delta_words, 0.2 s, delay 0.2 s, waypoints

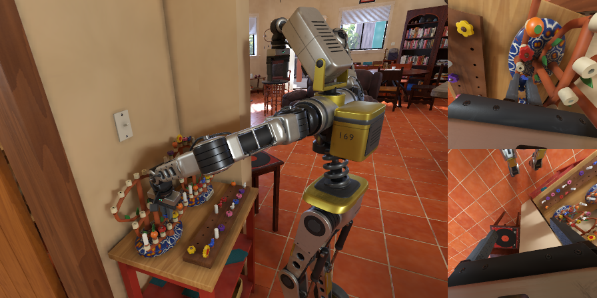R 240 127 1142, 0 100 0, -72 0 -69, 110. L -250 572 759, -8 97 22, -92 -16 36, 14. Base. Camera 1456, -2 38 92, 100 6 0

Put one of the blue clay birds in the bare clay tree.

R right 0 L down 4 tipaway 0 close 3 B500500500
